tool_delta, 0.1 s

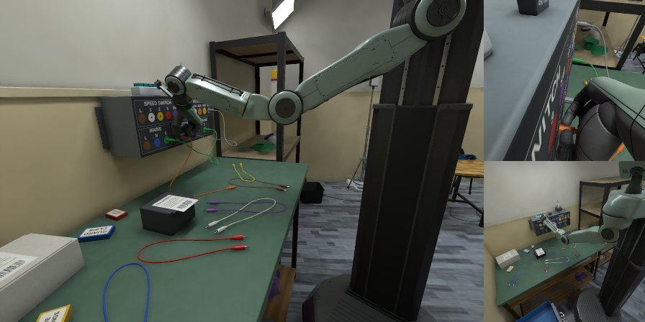R -259 151 874, -48 87 12, 50 16 85, 0, tips 19 44 128, 25 67 132, 9 54 76, -14 52 67. Base. Camera 1173, -1 28 96, 100 3 0

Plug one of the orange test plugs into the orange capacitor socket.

R500500498500500500500t500499500i500501500m500500500r500500500
